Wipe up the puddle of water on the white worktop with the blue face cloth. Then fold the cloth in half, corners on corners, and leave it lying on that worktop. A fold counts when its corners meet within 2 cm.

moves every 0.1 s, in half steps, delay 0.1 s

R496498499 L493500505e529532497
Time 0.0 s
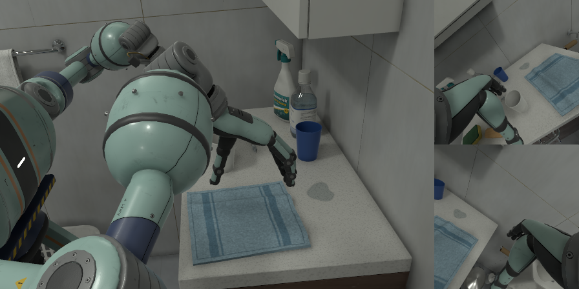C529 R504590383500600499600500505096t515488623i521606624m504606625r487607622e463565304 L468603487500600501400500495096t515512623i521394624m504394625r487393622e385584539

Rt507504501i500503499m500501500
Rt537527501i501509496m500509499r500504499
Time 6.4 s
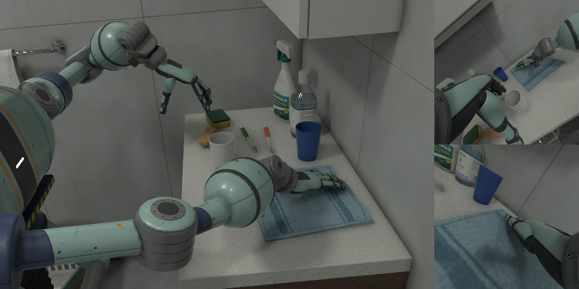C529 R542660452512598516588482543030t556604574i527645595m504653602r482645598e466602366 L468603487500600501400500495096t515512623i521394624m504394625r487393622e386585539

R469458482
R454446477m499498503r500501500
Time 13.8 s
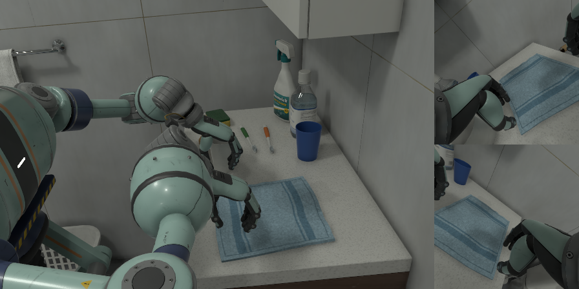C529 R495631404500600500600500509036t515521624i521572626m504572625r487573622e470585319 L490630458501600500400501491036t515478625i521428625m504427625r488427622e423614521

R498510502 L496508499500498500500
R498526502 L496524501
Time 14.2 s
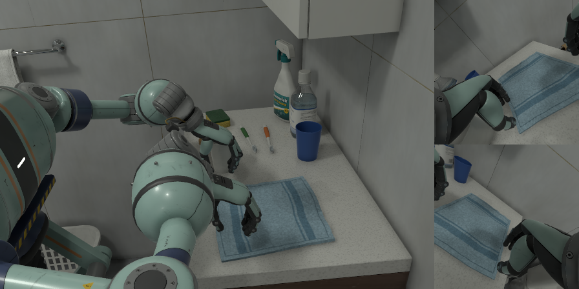C529 R495635404500600500600500510036t515521624i521572626m504572625r487573622e470587319 L489634458500600500400500490036t515478625i521428625m504427625r488427622e422615521

R500548500 L496550501500498500500
R498548500 L496550501
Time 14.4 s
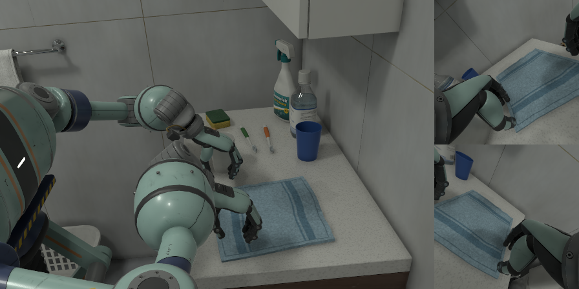C529 R495640404500600500599500510036t515521624i521572626m504572625r487573622e470589318 L489639458500600500400500490036t515479625i521428625m504427625r488427622e420617521

R496546501500498500500 L496546501
R498540502 L496540499
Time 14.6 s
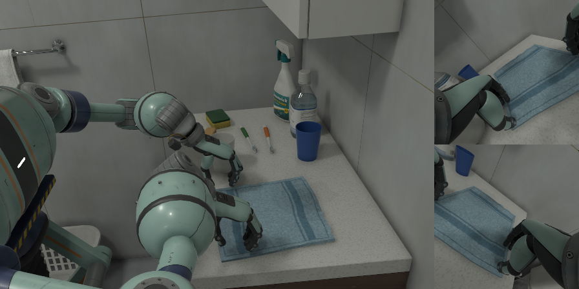C529 R495645404500600500599500510036t515521624i521572626m504572625r487573622e469592318 L489644458500600500401500490036t515479625i521428625m504427625r488427622e418619522

R498530500 L496530499500498500500
R498520500 L498520500
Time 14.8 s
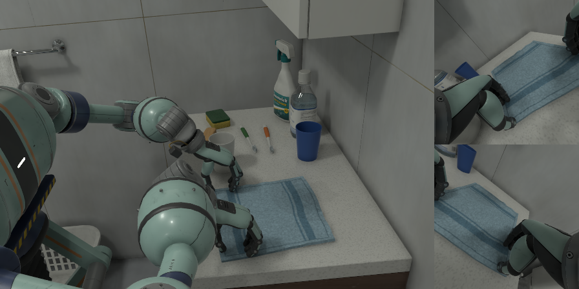C529 R495649404500600500599500511036t515521624i521572626m504572625r487573622e469595318 L489649458500600500401500489036t515479625i521428625m504427625r488427622e416621522

R496512499 L498512500
R496512499m500501500 L496512499500500500500
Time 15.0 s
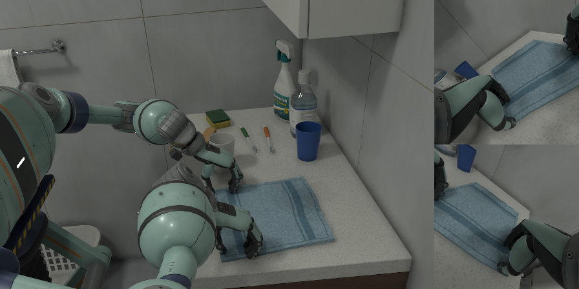C529 R495650404501600500599499511036t515521624i521572625m504572625r487573622e469596318 L489649458501600500401501489035t515479625i521428625m504428625r488427622e416621521

Lm500500501
Li500499500
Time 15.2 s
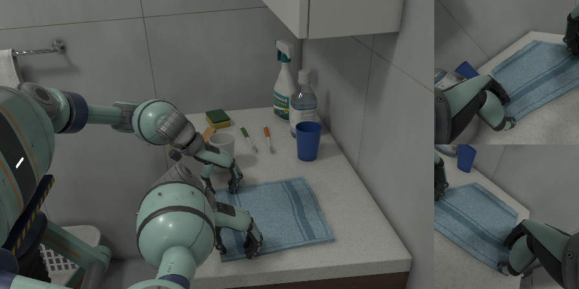C529 R495650404501600500599499511036t515521624i521572625m504572625r487573622e469596318 L489649458502600500401502489035t515478624i521428625m504428625r488427622e416622521

Rt499500500
R498510500m500501501 L498508500
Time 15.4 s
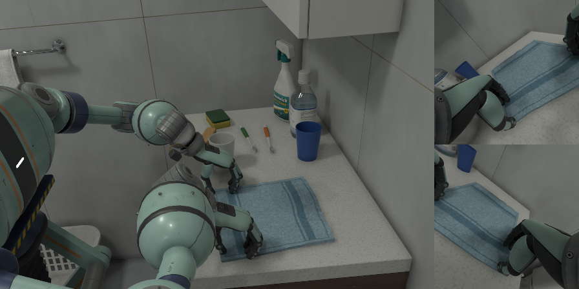C529 R495650404501600500599499511036t515521624i521572625m504572625r487573622e469596318 L489649458502600500401502489035t515478624i521428625m504428625r488427622e416622522

R498506500i500499500r500499500 L498504500
Rt500504500i500496500m500497501r500496500 L498502500t500496500i500503500m500504500r500504500
